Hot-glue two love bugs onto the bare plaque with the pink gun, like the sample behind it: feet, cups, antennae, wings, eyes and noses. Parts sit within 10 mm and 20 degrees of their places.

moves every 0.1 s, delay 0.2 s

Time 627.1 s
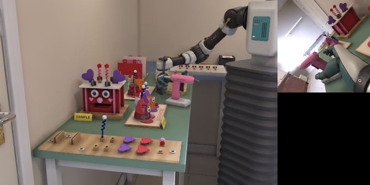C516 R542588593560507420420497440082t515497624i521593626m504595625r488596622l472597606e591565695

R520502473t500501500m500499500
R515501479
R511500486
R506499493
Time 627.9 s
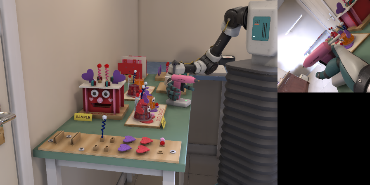C516 R553590579561507421421497439076t515501624i521592625m504592625r488593622l472594607e602578685

hold
R500500498
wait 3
Rt501506500i500495500m500495500r500495500l500495502
Ri500483500m500487501r499483500l496495502
Ri502492502m498492503r497487502l497483504
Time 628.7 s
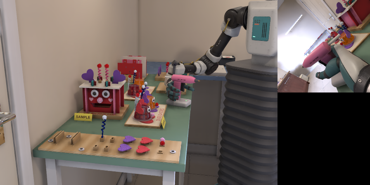C516 R553590578561507421421497439076t515501624i521592625m504592625r488593622l472594607e602578684

Ri502492502m499492503r498483498l498483504
Ri501492501m499491502r500483496l499483502
Ri500491501m500489501r502483496l502484500
Ri499490500m500488499r502484494l504484499
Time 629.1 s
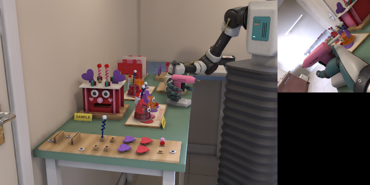C516 R553590578561507421421497439060t516506624i523581627m503582628r485576623l470576612e602578684

Ri499490500m501487499r502485493l506486498
Ri499488499m501487498r502486492l506486496
Ri499488498m501488497r502487491l506486495
Ri499490498r502488490l506487494
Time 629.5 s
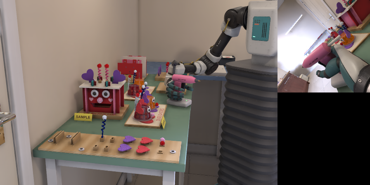C516 R553590578561507421421497439043t516507624i522566628m503564628r488551614l474555611e602578684

Rm500496499r502489489l505489494
Rr501490489
Rt502513500i500495497m501492494r500496492l498506501
Ri500494497m501487492r501492488l500503500
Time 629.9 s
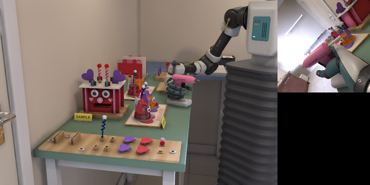C516 R553590578561507421421497439033t516507624i521555626m504555625r491536600l480538604e602578684

Rt502518499i500494496m501489492r501492488
Rt501515500i500494496m500492493r501493487l502499499
Rt499509501i499495496m500496494r501497490
Ri499495496m500497495r501497489l501501500
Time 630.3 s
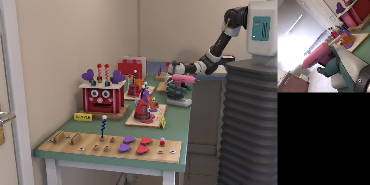C516 R553590578561507421421497439011t518520624i521548622m505543618r491527588l479541604e602578684

Rt497494501i499495496m500498495r501496487l500502500
R500499499501500500500t496482501i500496496m500498495r500497487l499502500
Rt496473499i500497496m500499495r500498488
R501499499t497475497i500497496m500499495
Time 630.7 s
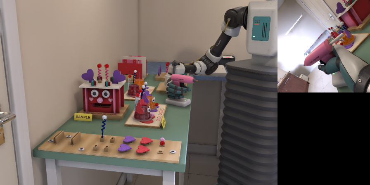C516 R553590578561507421421497439000t517526625i520541617m505538610r492524578l480541604e602579684

Rt498486497i500497496r500500493l501500500
hold
hold
R501486499
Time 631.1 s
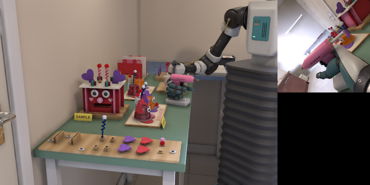C516 R553590578561508421421497439024t513498624i520537611m505537604r492522573l479543604e602578684

R499473500
R493464506502501501500
R485465514505503502500
R473464522508505503500
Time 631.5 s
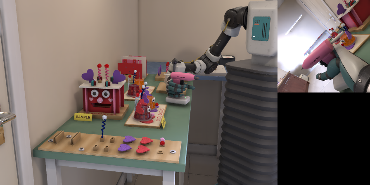C516 R552586578561507421421497439024t512497623i520536610m505537603r492522573l479542604e601577687

R463462526512506506500
R453462526516506510500
R447465524519505515500
R442473524522504518500
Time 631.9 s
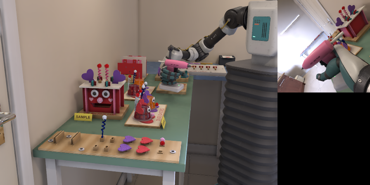C516 R541572587555520419417500444024t512497623i520536610m505537603r492522573l479542604e584551703

R440481526524505519500
R442490531527507517500
R445494536530510515500
R450497542532513511500
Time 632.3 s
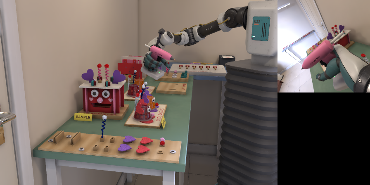C516 R521564596544549425415496448024t512497623i520536610m505537603r492522573l479542604e577540704

R455497546534517509500
R463497552534519506500
R470497555532519504500
R468504554524516501500
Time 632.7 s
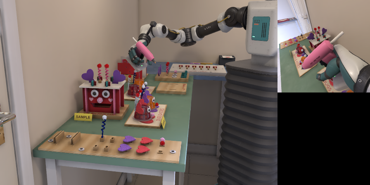C516 R500564612524581446408501461024t512497623i520536610m505537603r492522573l479542604e573541700

R463515548514512499500
R458530538506508498500
R457542529501507497500
R464552517499505496500
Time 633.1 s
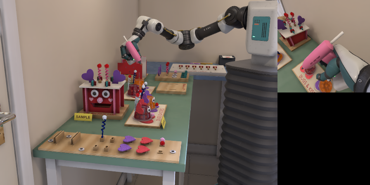C516 R486566633512595470402507483024t512497623i520536610m505537603r492522573l479542604e570545694

R472556507499503495500
R484549499500501495500
R493537495500500496500
R499520495
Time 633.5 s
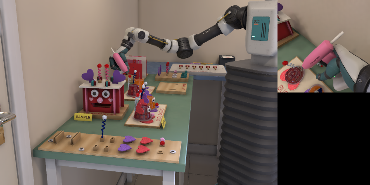C516 R471584642515594468401512490024t512497623i520536610m505537603r492522573l479542604e565554679

hold
hold
R502498500501500500500
R502498499
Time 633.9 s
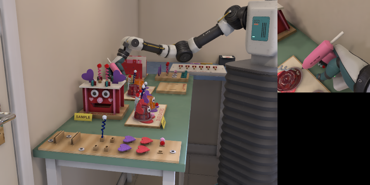C516 R469594641518593468402516490024t512497623i520536610m505537603r492522573l479542604e564557671

hold
Rt501523501i500498495m501498493
hold
Ri499498495
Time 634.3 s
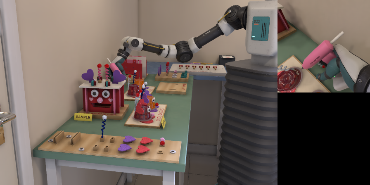C516 R469594640518593468402516490024t512497623i520536610m505537603r492522573l479542604e564558671

Rt500507500i499498495
Rt500506499i500498495m500499498l500501500
Rt499506499i500498495m499498497l499502500
hold
